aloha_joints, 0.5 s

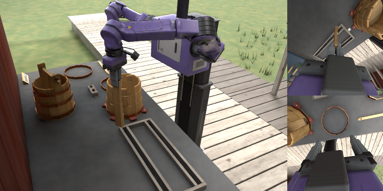R joints 136 77 67 138 -26 -121 111, 330 -249 1053, 0 0 -100, -16 -99 0, 94. L joints 132 28 51 76 -18 -105 -1, 571 198 1097, -1 1 -100, -92 -39 0, 8. Torso joints 731. Base. Camera 1002 1007 1595, -49 -70 -52, -82 57 1
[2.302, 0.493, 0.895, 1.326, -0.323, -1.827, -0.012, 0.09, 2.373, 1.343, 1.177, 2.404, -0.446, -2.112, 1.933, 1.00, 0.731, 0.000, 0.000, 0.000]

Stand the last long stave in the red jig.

[2.277, 0.138, 0.890, 1.148, -0.165, -1.767, 0.385, 0.00, 2.374, 1.346, 1.177, 2.404, -0.445, -2.113, 1.932, 1.00, 0.731, 0.000, 0.000, 0.000]
